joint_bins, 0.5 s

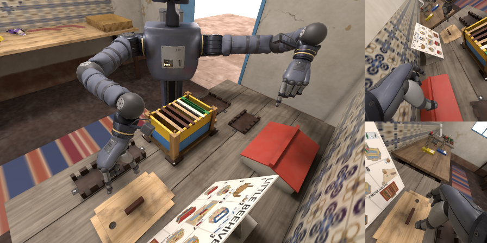R joints 88 22 -81 63 47 -84 97, 745 -179 169, 19 16 -97, 64 -77 -1, 51, tips 15 2 125, 15 92 127, 6 43 73, -10 40 65, -21 39 58. L joints 115 75 -93 95 107 -75 -13, 519 381 297, 0 0 -100, -82 57 0, 54, tips 15 0 124, 15 -94 126, 6 -43 74, -10 -40 66, -21 -39 60. Torso joints 634. Base. Camera 1006 -42 635, -73 9 -67, 9 100 4

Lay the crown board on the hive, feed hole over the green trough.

103 113 114 102 115 160 141 106 128 135 128 128 121 129 128 128 126 128 128 126 128 128 126 129 127 128 127 128 127 128 144 128 128 128 128 128 128 128 128 128 128 128 128 128 128 128 126 128 128 128
